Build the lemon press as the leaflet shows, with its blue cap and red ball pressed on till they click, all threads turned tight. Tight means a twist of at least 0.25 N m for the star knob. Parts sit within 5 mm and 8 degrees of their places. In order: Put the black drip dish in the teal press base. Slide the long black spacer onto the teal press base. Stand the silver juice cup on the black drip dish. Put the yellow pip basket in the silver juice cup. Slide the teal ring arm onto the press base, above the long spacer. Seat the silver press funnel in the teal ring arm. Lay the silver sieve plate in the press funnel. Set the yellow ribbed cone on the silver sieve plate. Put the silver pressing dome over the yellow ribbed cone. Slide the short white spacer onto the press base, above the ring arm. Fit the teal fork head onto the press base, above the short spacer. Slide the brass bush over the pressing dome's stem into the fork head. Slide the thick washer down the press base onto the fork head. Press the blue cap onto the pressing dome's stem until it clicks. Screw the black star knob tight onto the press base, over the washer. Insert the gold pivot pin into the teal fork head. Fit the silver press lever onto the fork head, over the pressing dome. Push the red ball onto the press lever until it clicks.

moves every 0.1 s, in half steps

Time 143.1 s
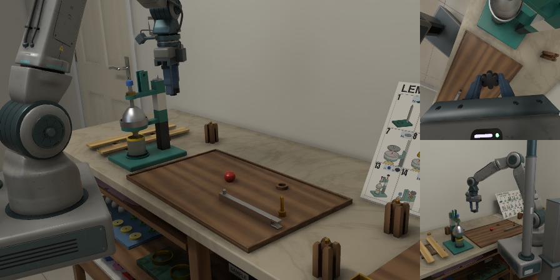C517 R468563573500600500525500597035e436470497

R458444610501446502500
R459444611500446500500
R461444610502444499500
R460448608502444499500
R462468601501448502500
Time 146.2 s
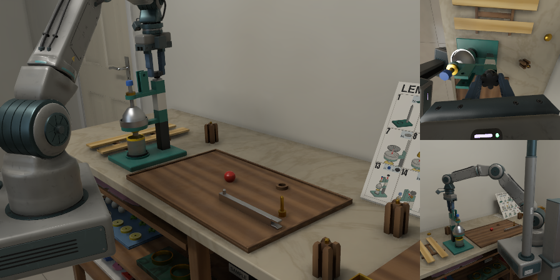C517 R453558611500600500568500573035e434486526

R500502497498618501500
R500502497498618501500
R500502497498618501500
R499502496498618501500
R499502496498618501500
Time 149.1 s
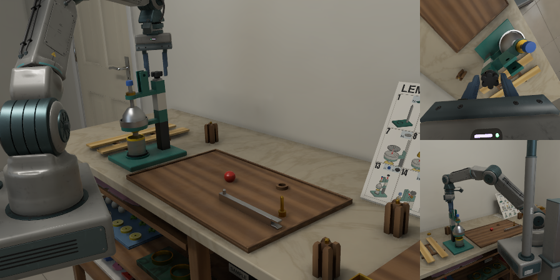C517 R454558611499600500400499494045e414490533

hold
R500500500500490500500
R498502501500466500500
R498502501500438500500
R500502500500412500500
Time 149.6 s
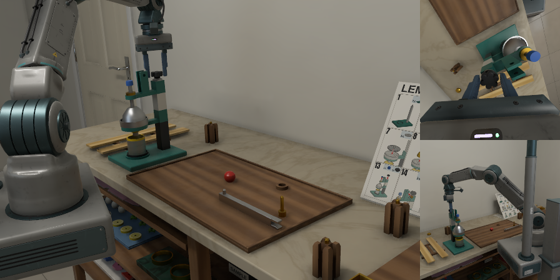C517 R453559611500600499406499465043e415489533

R502500499501396502500
R500498497501390502500
R500498497500388500500
R500500500500388500500
R501500502500388500500
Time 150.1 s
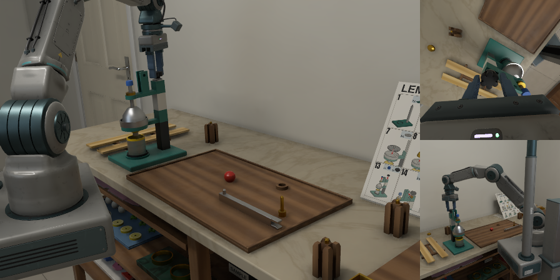C517 R453559611499600500478499403043e420487530

R500500500500390500500
R499498498500390500500
R499500498501388502500
R500500500501388502500
R502500499500388500500
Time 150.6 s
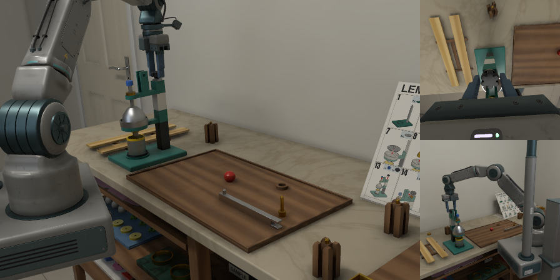C517 R453558611499600500569501428043e426486528

R500500500500390500500
R500500500500390500500e515500496
R502500499500388500500
R500500500500388500500
R500500500500388500500
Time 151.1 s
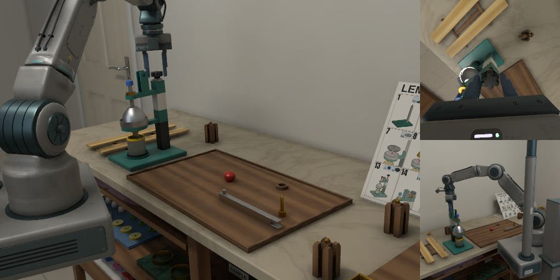C517 R453558611499600500598501518043e431486527

R500500500500390500500
R499500498500390500500
R500500500500388500500
R502500499500388500500
R502500499500388500500
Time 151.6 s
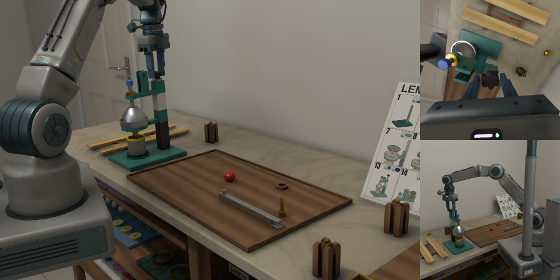C517 R453559611499600499547501588043e437487525

R500498500500390500500
R500498500501390502500
R500500500501396502500
R502500499500410500500
R500500500502434499500
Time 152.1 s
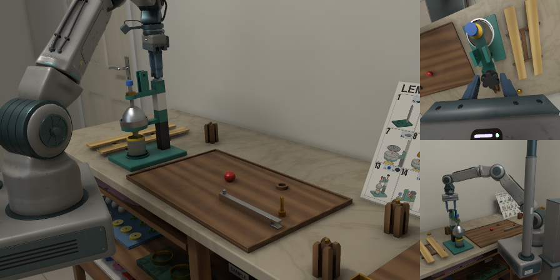C517 R454558611499600500453500588043e442489524

R500500500500466500500
hold
R500500500500500500500
hold
hold
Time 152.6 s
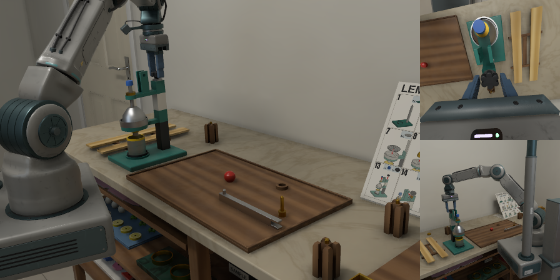C517 R453559611499600500445500583043e443489524

R500498500500502500487
hold
R499500498500500500500
hold
R500500500500510500500
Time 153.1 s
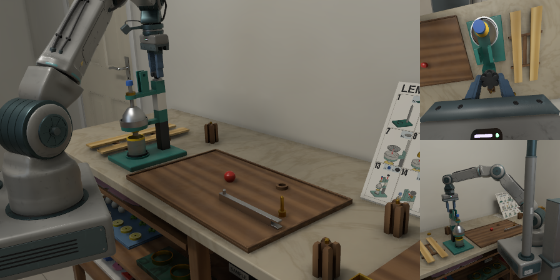C517 R454558611500600500446500584035e443489524

R500500500500534500492
R500500500500562500500
R499500498500588500500
R499500498500604500500e473492504
R499500498500610500500
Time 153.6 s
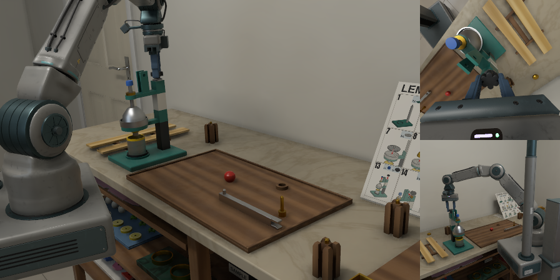C517 R454558611499600500501500600035e439488525

R499500498500612500500
R499500498500612500500
R499500498500612500500
R499500498500612500500
R499500498500610500500
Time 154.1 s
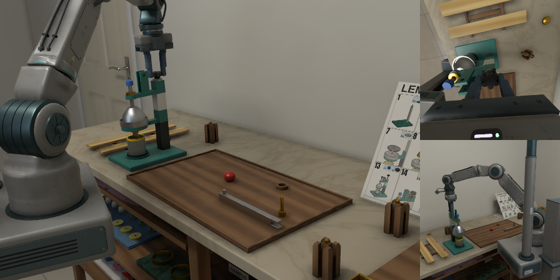C517 R454559611500600500589500545035e434487526

R499500498500610500500
R499500498500612500500
R499500498500612500500
R499500498500612500500
R499500498500612500500
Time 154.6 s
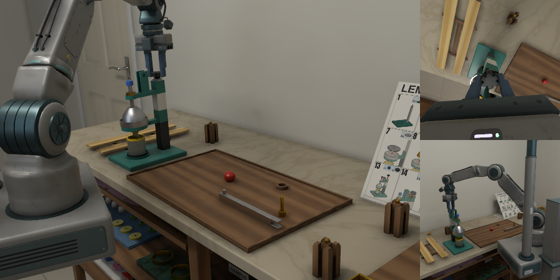C517 R454559611500600500587500450035e429486527

R499500498500612500500
R499500498500612500500e475504510
R499500498500612500500
R499500498500610500500
R499500498500610500500
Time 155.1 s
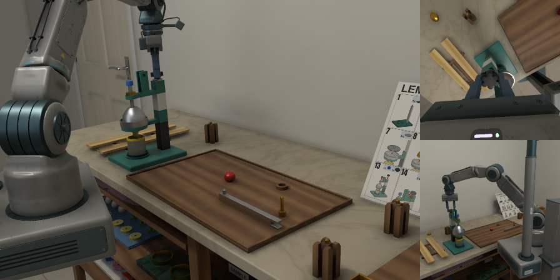C517 R454559611500600500506500400035e423487529

R499500498500612500500
R499500498500612500500
R499500498500612500500
R499502498500612500500
R499502498500612500500
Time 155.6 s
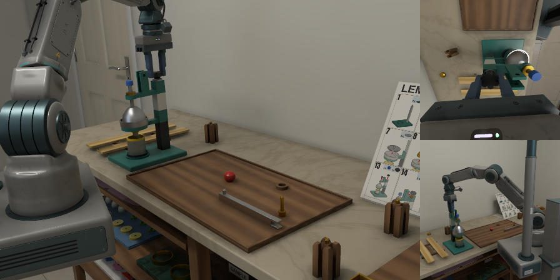C517 R454559611500600500419500441035e418488531

R499502498500604500500
R499502498500588500500e478506511
R499500498500564500500
R499500498500534500500
hold
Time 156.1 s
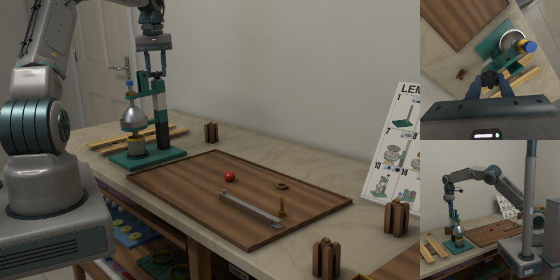C517 R454559611500600500400500495035e413489533

hold
R499500498500500500510
R499500498500500500508
hold
hold
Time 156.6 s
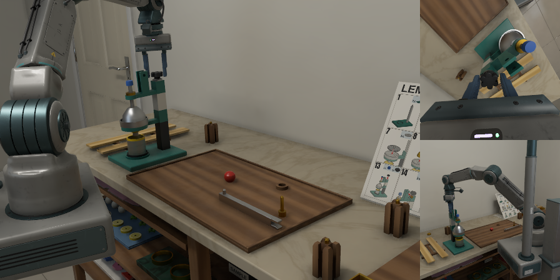C517 R453559611500600500400500495043e413489533

R500500500500496500500
R500500500500478500500
R500500500500452500500
R502500499500424500500
R502500499500402500500
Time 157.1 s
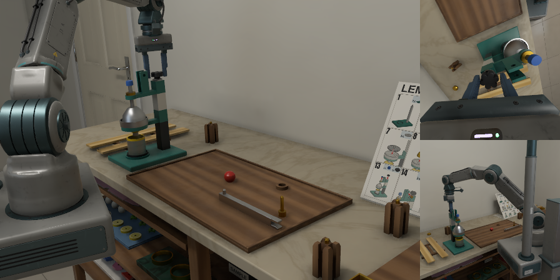C517 R453559611500600500410500456043e415489532

R502500499500392500500
R500500500500388500500
R500500500500388500500
R500498500501388502500
R502498499501390502500
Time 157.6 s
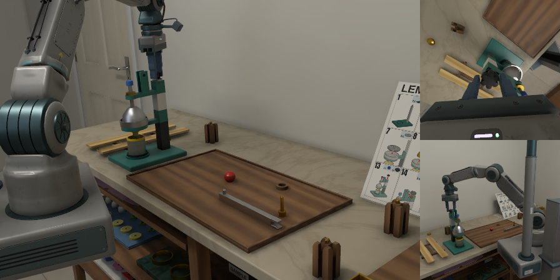C517 R453559611499600500487500401043e421487530

R502498499500390500500
R500500500499388498500
R500500500500388500500
R500500500500388500500
R500500497500390500500e515500496
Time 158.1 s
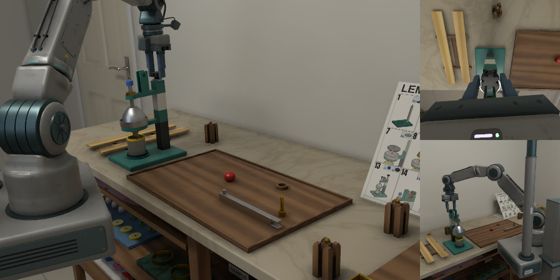C517 R454559611500600500576500435043e427486528

R499500498500390500500
R500500500500388500500
R502500499500388500500
R502500499500388500500
R498500501500390500500
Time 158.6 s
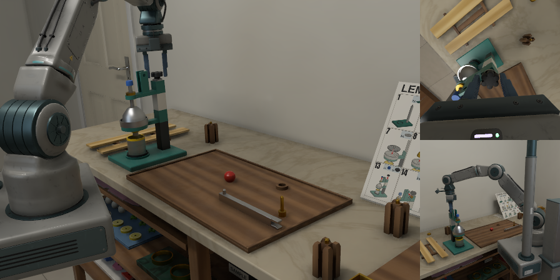C517 R453559611499600500596501528043e432486526

R500500500500390500500
R502500499500388500500
R502500499500388500500
R500498500500388500500
R498500501500390500500
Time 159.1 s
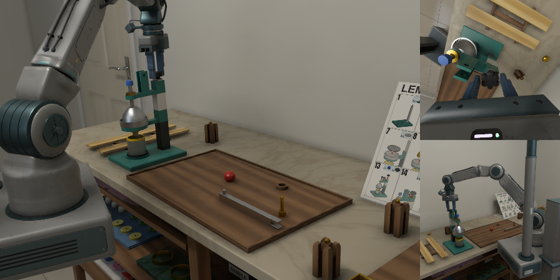C517 R454559611499600499529501596043e438487525

R500500500500390500500
R500500500500390500500
R500498500501402502500
R500500500501422502500
R502500499502452499500
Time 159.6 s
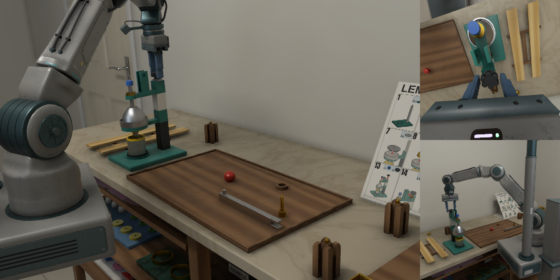C517 R453559611499600500453500588043e443489524

hold
R499498498500496500500
hold
hold
R500500500500500500487
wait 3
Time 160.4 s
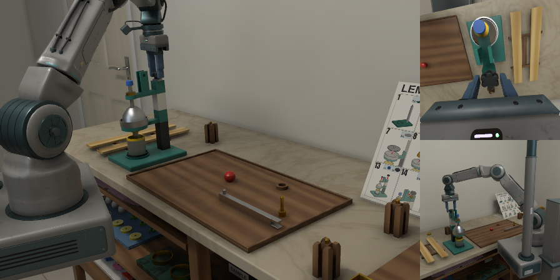C517 R453559611499600500445500583043e443489524

hold
hold
R500500500500502500500
R500500500500522500500
R500500500500548500492
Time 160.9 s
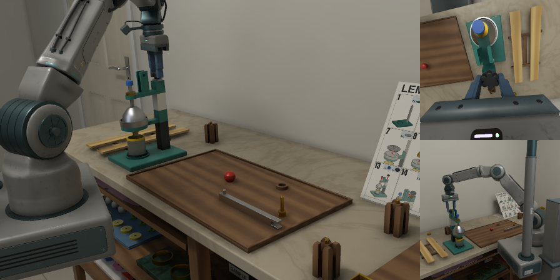C517 R453559611499600500449500586035e443489524

R500500500500578500500e477492503
R500500500500598500500
R500500500500608500500
R500500500500610500500
R500500500500612500500
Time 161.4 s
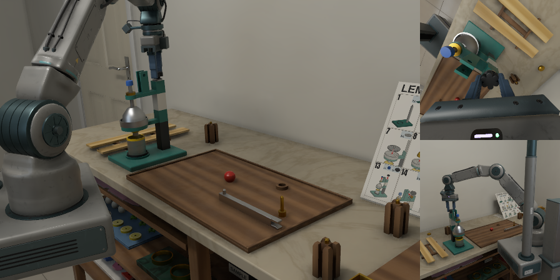C517 R453559611499600500530500595035e437487525

R500500500500612500500
R499500498500612500500
R499500498500612500500
R499500498500612500500
R499500498500610500500
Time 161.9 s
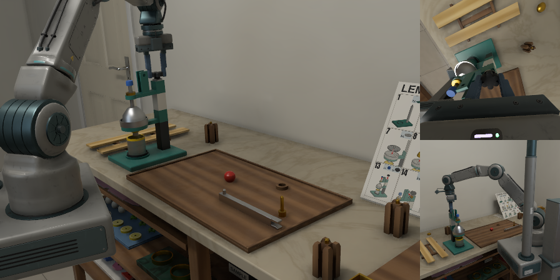C517 R454559611500600500596500526035e432486526

R499500498500610500500
R499500498500612500500
R499500498500612500500
R499500498500612500500
R499500498500612500500
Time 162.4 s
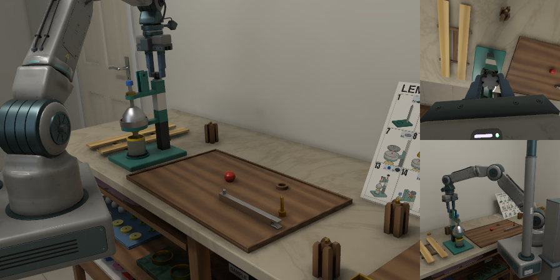C517 R454559611500600500575500434035e427486528

R499500498500612500500e474502509
R499500498500612500500
R499500498500612500500
R499500498500610500500
R499500498500610500500
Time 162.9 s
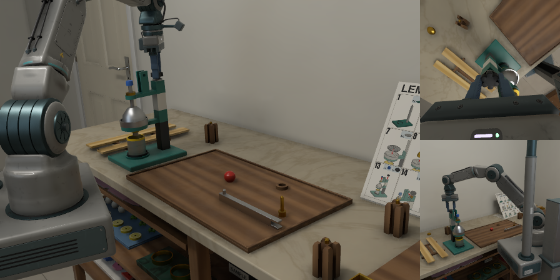C517 R454559611500600500486500401035e421487530

R499500498500612500500
R499500498500612500500
R499500498500612500500
R499500498500610500500
R499500498500598500500
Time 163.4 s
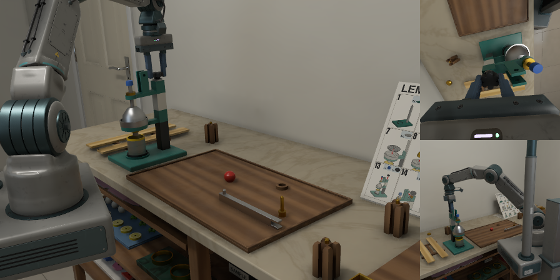C517 R454559611500600500414500449035e416489532

R499500498500578500500
R499500498500548500500
R499500498500520500500
hold
hold
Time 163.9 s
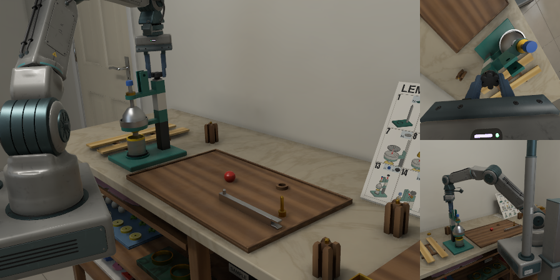C517 R454559611500600500400500495035e414489533

R499500498500500500510
R499500498500500500508
hold
R500500500500498500500
R503500500500488500500e497502503
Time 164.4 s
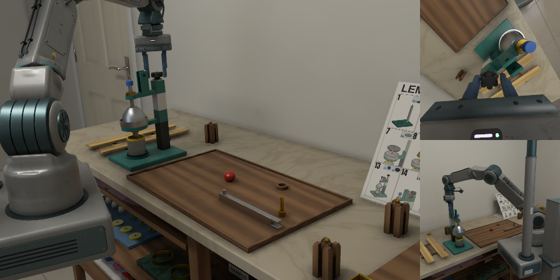C517 R453559611499600500400499495043e414489533

R502500499500464500500
R500500500500438500500
R500500500500412500500
R502498499500396500500
R500498500501390502500
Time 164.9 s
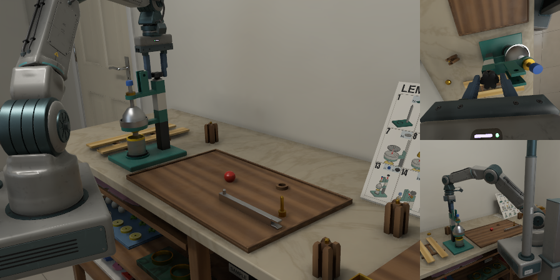C517 R453559611500600500420499439043e417488532

R500500500501390502500
R500500500500388500500
R500500500500388500500
R500498500500388500500
R502498499500390500500
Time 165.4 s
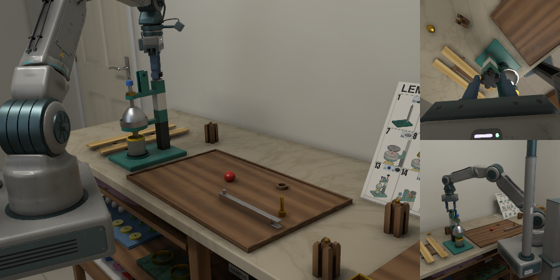C517 R453559611499600500507500400043e423487530

R502500499500390500500
R500500500500388500500
R500500500500388500500
R500500500500388500500
R499500498500390500500e515500496
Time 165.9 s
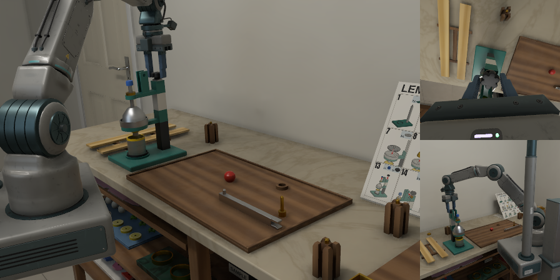C517 R453559611500600500587500451043e428486528

R500500500500390500500
R500500500500388500500
R502500499500388500500
R502500499500388500500
R499500498500388500500
